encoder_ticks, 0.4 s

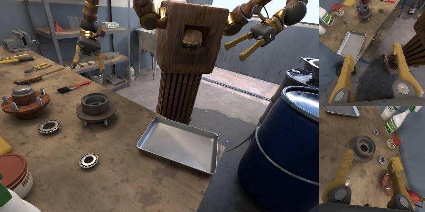R joints 151 29 -61 131 -77 65 170, 336 -505 185, 81 8 -58, 34 -87 36, 90. L joints 145 21 28 106 24 -44 84, 438 39 302, -7 -75 -66, -100 4 7, 100. Torso joints 491. Camera 987 -359 427, -81 20 -55, 17 98 10
3765,2378,1354,3535,1176,2788,3983,90,3703,2290,2363,3257,2322,1549,3004,100,491

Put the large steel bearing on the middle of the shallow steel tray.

3866,2472,1483,3469,1376,2490,4021,90,3702,2289,2363,3255,2322,1547,3004,100,491
